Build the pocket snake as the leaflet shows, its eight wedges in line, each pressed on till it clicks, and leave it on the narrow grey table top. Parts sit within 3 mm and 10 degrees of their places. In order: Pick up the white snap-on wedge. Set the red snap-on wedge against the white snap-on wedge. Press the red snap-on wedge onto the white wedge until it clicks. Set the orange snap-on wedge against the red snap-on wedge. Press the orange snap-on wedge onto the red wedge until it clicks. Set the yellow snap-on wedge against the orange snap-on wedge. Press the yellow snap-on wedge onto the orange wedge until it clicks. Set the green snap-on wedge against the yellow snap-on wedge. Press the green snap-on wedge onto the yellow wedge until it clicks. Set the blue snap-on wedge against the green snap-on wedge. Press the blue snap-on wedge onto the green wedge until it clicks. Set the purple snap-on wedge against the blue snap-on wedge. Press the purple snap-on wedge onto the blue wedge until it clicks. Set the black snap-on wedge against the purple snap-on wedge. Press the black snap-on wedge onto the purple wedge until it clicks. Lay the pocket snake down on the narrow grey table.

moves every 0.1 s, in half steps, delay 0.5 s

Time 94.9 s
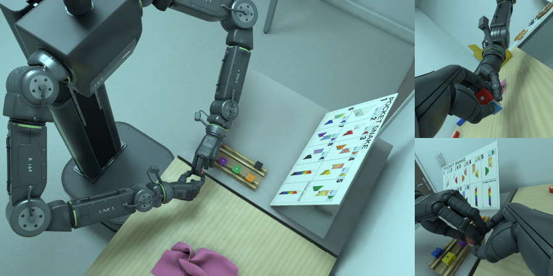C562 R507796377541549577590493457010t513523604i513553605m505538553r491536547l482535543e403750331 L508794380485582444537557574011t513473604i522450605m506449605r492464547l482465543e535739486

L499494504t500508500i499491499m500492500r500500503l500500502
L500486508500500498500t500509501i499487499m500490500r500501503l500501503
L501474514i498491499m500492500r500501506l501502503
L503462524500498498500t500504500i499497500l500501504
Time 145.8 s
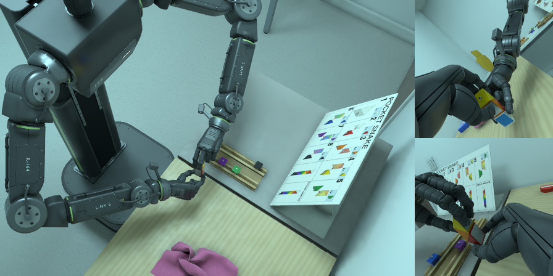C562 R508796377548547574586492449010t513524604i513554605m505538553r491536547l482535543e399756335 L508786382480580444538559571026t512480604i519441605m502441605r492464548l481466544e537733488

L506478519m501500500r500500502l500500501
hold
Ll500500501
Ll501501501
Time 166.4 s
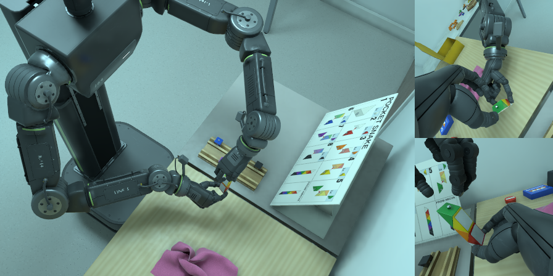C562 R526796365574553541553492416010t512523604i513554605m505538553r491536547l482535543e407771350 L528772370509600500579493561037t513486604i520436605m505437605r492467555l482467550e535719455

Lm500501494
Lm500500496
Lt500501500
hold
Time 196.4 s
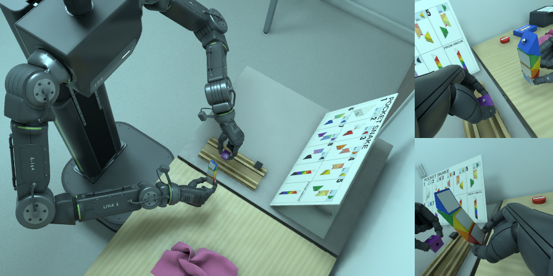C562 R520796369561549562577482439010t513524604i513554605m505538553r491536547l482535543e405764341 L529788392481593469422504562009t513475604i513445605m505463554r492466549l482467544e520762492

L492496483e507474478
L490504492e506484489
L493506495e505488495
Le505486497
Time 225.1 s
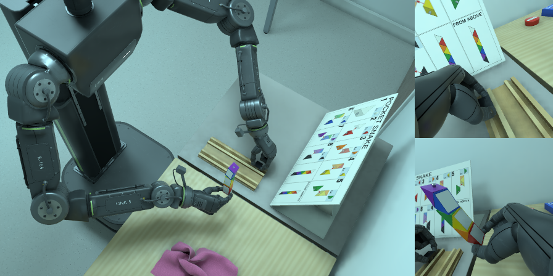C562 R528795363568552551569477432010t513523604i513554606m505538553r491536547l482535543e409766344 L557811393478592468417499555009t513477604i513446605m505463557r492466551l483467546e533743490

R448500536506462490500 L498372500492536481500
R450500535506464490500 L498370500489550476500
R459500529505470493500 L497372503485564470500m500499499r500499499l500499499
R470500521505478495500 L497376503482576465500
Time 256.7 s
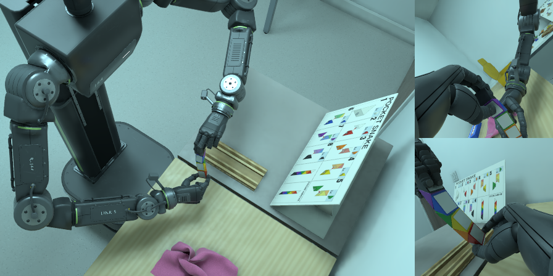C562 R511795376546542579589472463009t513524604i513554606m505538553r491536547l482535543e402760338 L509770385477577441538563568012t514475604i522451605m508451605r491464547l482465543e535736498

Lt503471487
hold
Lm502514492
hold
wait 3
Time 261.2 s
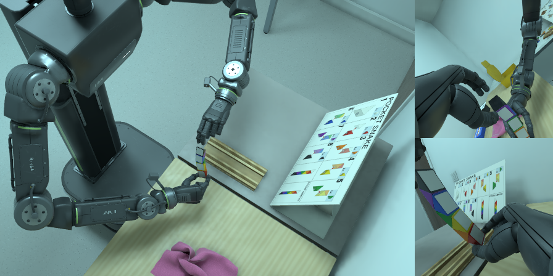C562 R511795376546541579589473462010t512523604i513554606m505538553r491536547l482535543e402761338 L511762391478577441539563567036t513485604i520437606m506436605r492466555l482467550e535730505

R526490480521536520500 L543492462495506448500
R528490480521536520500 L547500451492508446500
R529492481521538520500 L551506444489508447500e509488447
R528492480521538520500 L551510442485508448500e505504448
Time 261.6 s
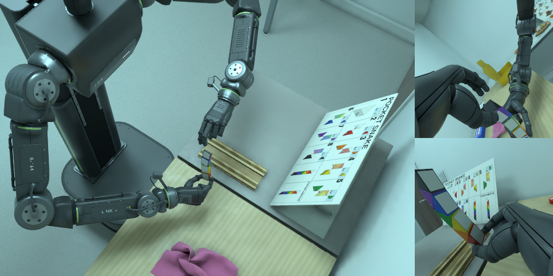C562 R515795373554539575584483448010t512523604i513554606m505538553r491536547l482535543e402762339 L514760389485581444549556567036t513485604i520437606m506436605r492466555l482467550e538723500

R527492482521536520500e526508509 L547514445483510450500e502518453
R523490485518530517500e528504506 L537516453483508459500e497528460
R518492488513524514500 L524516462485506467500
R510496492508516508500t503514496 L513514475489504478500
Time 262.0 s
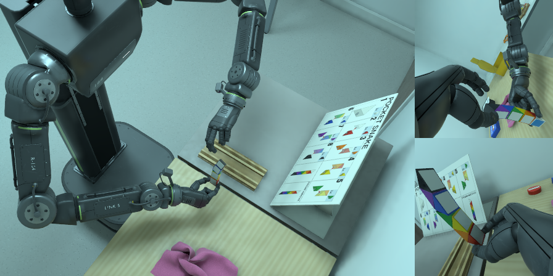C562 R520793369564537567572501430010t512523604i513554606m505538553r491536547l482535543e404764341 L522759382508580441567540563036t513485604i520437606m506436605r492466555l482467550e540718492

R505496497503508505500 L503508487493502487500
hold
hold
hold
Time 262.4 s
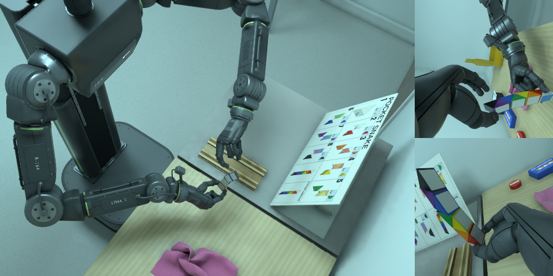C562 R526792365573538557554519418010t512523604i513554606m505538553r491536547l482535543e408765343 L531762371527568432580524555036t513485604i520437606m506436605r492466555l482467550e540722485

L499504494502500502500t500498500i500503499m500502500
L501510485504502501500t500497500i500502500m500501500
L505518476507502503500t500491499i500505499m500504499r500500499l500500499
Rt500514496 L508520472506502501500t500499500i500499500m499500500r500500501l501500500
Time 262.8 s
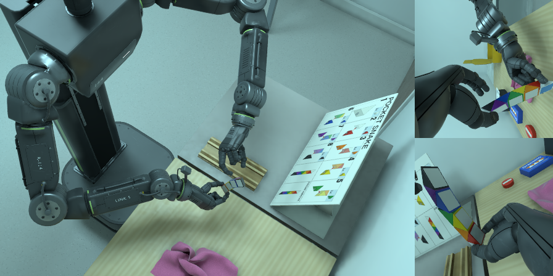C562 R527792364574539555550522416010t514523604i513554606m505538553r491536547l482535543e409765343 L532763369530565430582521554036t513485604i520437606m506436605r492466555l482467550e540724484

L509520476504502501500t500494499i500503499m500504499r500501500l500500499
L506518480t500503501i500499501m500501501r500500501l500500501
L503512487t500497500i500502500m500501500l500500501
L503508493t500501501i500500501m500500501
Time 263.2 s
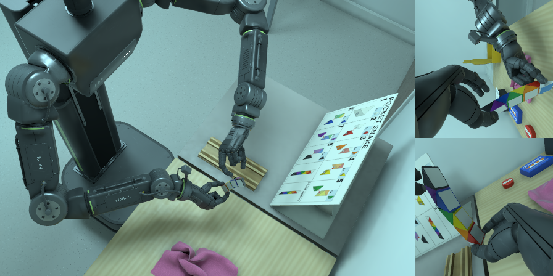C562 R527792364574539555550522416010t514523604i513554606m505538553r491536547l482535543e409765343 L532764368529566431582521553032t513483604i520439605m506437605r492466555l482467550e539725481

L499504496502500500500
Lt500495499i500503500m500503500r500500499l500500499
L498498500t500498500m500502500r500501500
Lt500498500
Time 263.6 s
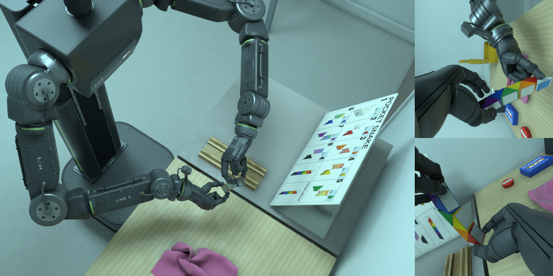C562 R527792364574539555550522416010t513523604i513554606m505538553r491536547l482535543e409765343 L534768363527568432582520553027t513480604i520440605m505440605r492466555l482467550e538728477

Lt500494499i500504499m500503499r500500499
Lt500497500i500505500m500505500r500499500l500500501
Lt500497500
Lt500501501i500501501m500504501r500500501
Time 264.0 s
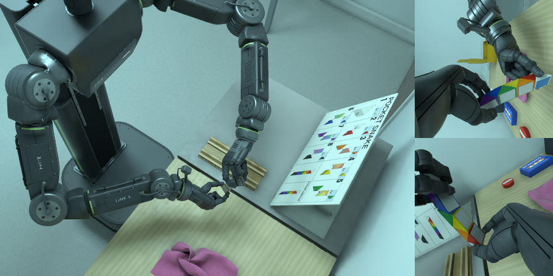C562 R527792364574539555550522416010t513523604i513554606m505538553r491536547l482535543e409765343 L534769362527569432582520553023t513477604i520442605m505441605r492466555l482467550e538729475

Lt500502500i500498500m500505500
Lt500502500m500505500
Lt500497499i500503499m500501499
Lt501488497i499507498m500502498r500500498l501500499
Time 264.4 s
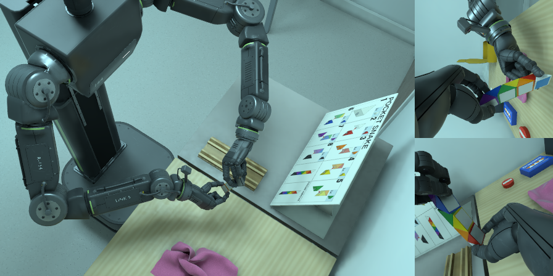C562 R527792364574539555550522416010t513523604i513554606m505538553r491536547l482535543e409765343 L535769362527569432582519553015t513474604i520447605m505446605r492466555l482467550e538729476

Lt501482495i499510498m500505498l501500498
Lt502482494i499509498m499508497r500500497
Li499509497m499509496l501500498
Lr500500498l501500498
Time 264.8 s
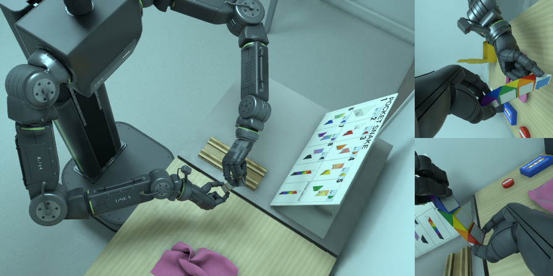C562 R527792364574539555550522416010t513524604i513554606m505538553r491536547l482535543e409765343 L535769362527569432582519553016t513477604i520446605m505450606r492466556l482467550e538729476

Lr500500498l500500498
Lr500500498l500500498
Lm500508497r500500498l500500498
Lr500500498l500500498
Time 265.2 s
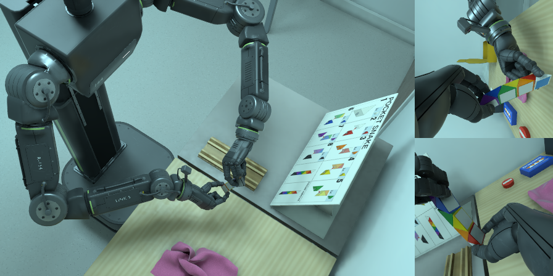C562 R527792364574539555550522416010t513524604i513554606m505538553r491536547l482535543e409765343 L535769362527569432582519553011t513473604i520449605m505449605r492466553l482467549e538729476

Lt501483494r500500498
Lr500499498l500499498
Rt500513496
Rt500506498i501493498
Rt500499500i500501500 Lr499499499l500499499
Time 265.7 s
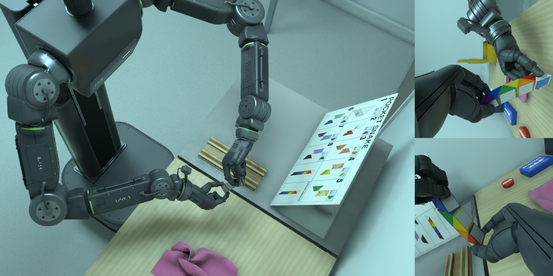C562 R527792364574539555550522416010t513524604i513554606m505538553r491536547l482535543e409765343 L535769362527569432582519553011t513473604i520449605m505449605r492466550l482467545e538729476

R498498500500500502500
Rt500499500i500502500
Rt500498500i500502500 Lr500499499
Rt500497500i500503500
Rt500493500i500508499m500499504r500498502l500500502 Lt502483494
Rt500495500i500506499m500498506r500498505l500498504
R493496497m500499506r500499504l500499503
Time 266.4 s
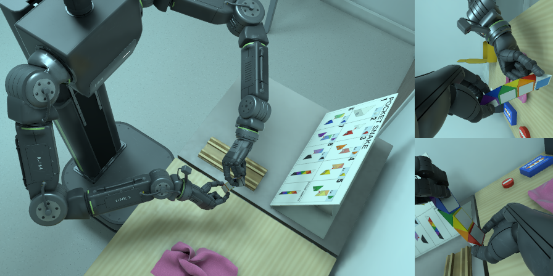C562 R527792364574539555550522416013t513522604i512557606m505538553r491536547l482535543e409765342 L535769362527569432582519553011t513473604i520449605m505449605r491465547l482465543e538729476

R484492493i500501500m500500505r500500503l501498504
R474486485m500501504r500500502l501499503 L498496502
R467482479 L496492501i498509497
R464482475r500500502 L499490504
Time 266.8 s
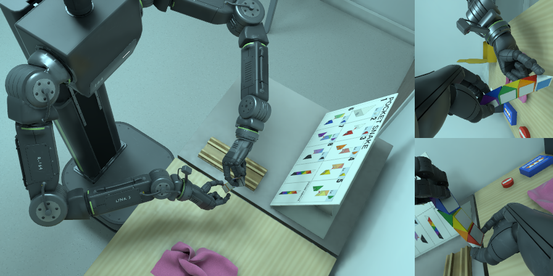C562 R527792364574539555550522416021t513516604i512563605m505536557r491534550l482534546e409765342 L535769362527569432582519553011t513473604i520449605m505449605r492464547l482465543e538729476

R469482478l500500501 L500490508500498500500
R476486485r500500502l500500501 L506496519503496505500
Rr500500502 L511506532510496510500
R496498499498498500500 L520520553518494519500e504492528
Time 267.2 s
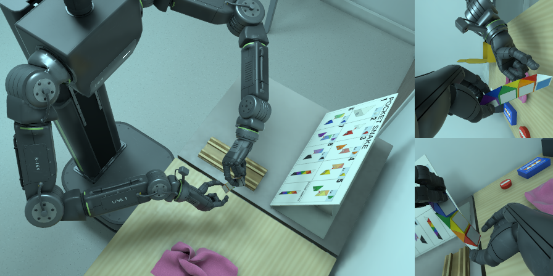C562 R523790362574539555550522416022t512515604i512564605m505537562r491534553l482533549e406763340 L535769362527569432582519553011t513473604i520449605m505449605r492464547l482465543e538728476

R498500500496496501500 L526534570526490527500e504492536
R500498500490490502500t500505500i500495500 L532542583534486534500e504490536
R500496500484484503500 L536548590539486537500e501496534
R502496502479474505500 L539550594541484538500e501496531
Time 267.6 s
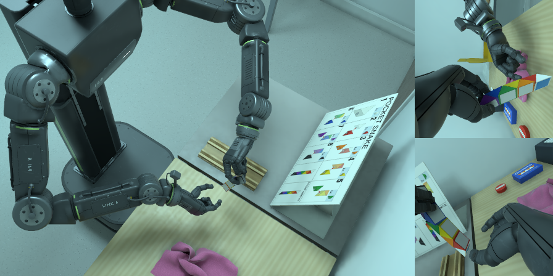C562 R519788358574539555550522416022t512515604i512564605m505537562r492534555l482533550e402760338 L535768365527571434581520555011t513473604i519449605m505449605r492464547l482465543e539727478

R503496503473468508500t500503500i500496500 L539554596543484540500e499500525
R503496514467462509500t500503500i500496500 L539554596544484542500e498500519
R506498529464460512500t500503500i500496500 L540554598544484542500e499502513
R510500553462456512500t500503500i500495500 L542554597544484542500
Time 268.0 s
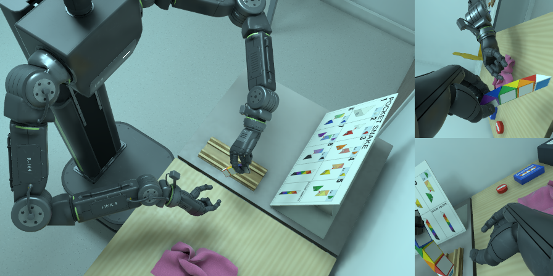C562 R519788358570544557555518419016t513519604i512560605m505537562r492534555l482533550e402758336 L541777380515587453572523566011t513473604i519449605m505449605r492464547l482465543e539726485

R513504579462456512500t500504500i500495500 L542554597543484540500
R515506599461456510500i501495500e579474497 L541554595541484540500t502484494
R519508615461456510500t500503500i501495500 L539556594541484540500
R520508619461456510500t500504500i501495500 L536556588539486537500
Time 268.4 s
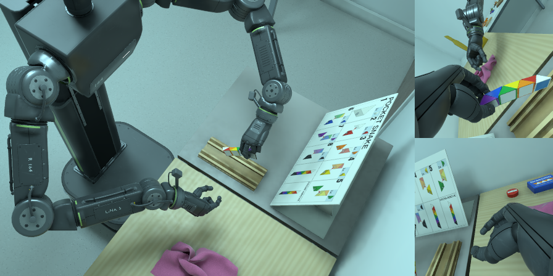C562 R519788361556557561569508428012t513522604i513556605m505537562r492534555l482533550e407749330 L547785395498597474561522576011t513473604i519449605m505449605r492464547l482465543e539726489

R521508622462456512500 L531552577533488530500
R519510623464456512500t500504500i500498500 L523552560525492521500
R519508623464456512500e616478544 L513552542517494513500
R519510623463458510500t500504499i500495499e616476555 L506552525510498506500
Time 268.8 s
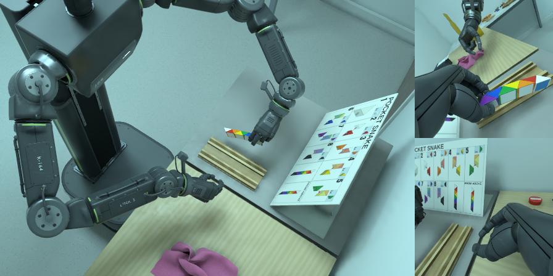C562 R522790376536574557585498448005t513526604i513550605m505537562r492534555l482533550e420745329 L554795413475597497548515586011t513473604i519449605m505449605r492464547l482465543e539729489

R518510621463460510500t500501500i500499500 L501546512t501484495
R515510617469464509500t500503499i500496499 L498536502
R514508610475470507500t500508498i501493497m500500498r500500498l500500498 L496526501
R510506592483480506500t500500501i500502501m500500501r501500500l501500500 L496518499
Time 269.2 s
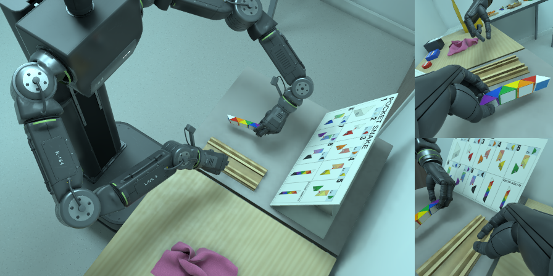C562 R525793399514589544597496476000t513530604i514547605m505537562r492534555l482533550e438743334 L558806425459591511541507591011t513473604i519449605m505449605r492464547l482465543e537735483

R507504572488488503500m500500501r500500501l500500501e551494556 L496514501t502483494
R503502544494494501500r500500501l500500501 L496508499
R501500524i500501500 L496504499
R500500508
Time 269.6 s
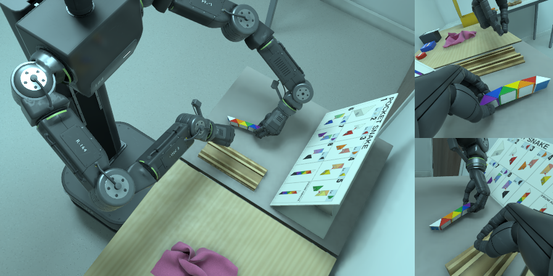C562 R528795417503595530600499496000t513533604i514543605m505537562r492534555l482533550e456740346 L559812426459590512541507591011t513473604i519449605m505449605r492464547l482465543e535739478

Lt501484495m499507497
Lt500492498i500504499m500503499
L498500500500500502500t500501500i500499500m501500500
Lm500499500
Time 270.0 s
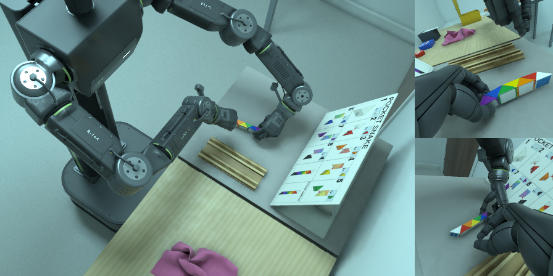C562 R529796427499597525600500502000t513532605i514546606m505537562r492534556l482533550e463739354 L559814426459590512541507591011t513473604i519449605m505449605r492464547l482465543e534741475

L496498499t500501500i500498500m500498500
Lt500502500i500498500m500498500
Lt500503500i500497500m500497500
L494488501t500507500i500493500m500492500r500502502l500502502
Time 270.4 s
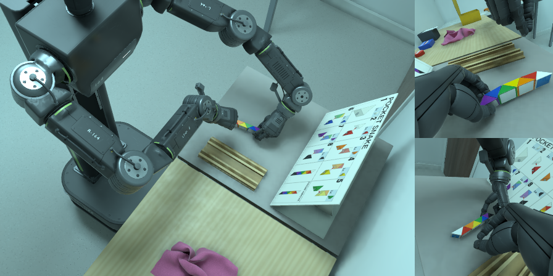C562 R529796427499597525600500502000t513532605i514547606m505537562r492534555l482533550e463739354 L559814426459590512541507591014t513474605i520448605m506448605r492464547l482465543e534741475

L494474501r500502505l500501504
L496458501r500502505
L498446500r500500503l500500502e519462531
L496446501r500500502l500500503
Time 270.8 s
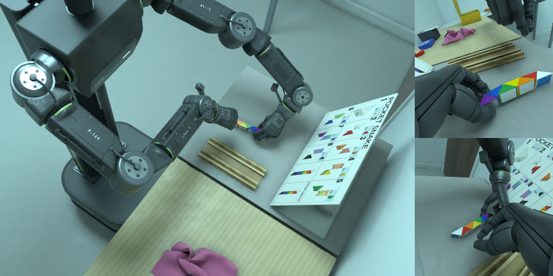C562 R530796427499597525600500502000t513532605i514547606m505537562r492534555l482533550e463739354 L559814426458590512541507591018t513476605i520446605m506446605r492464547l482465543e533742474

L496456501r500500502
L496472499
L496484499r500500502
Ll501500501
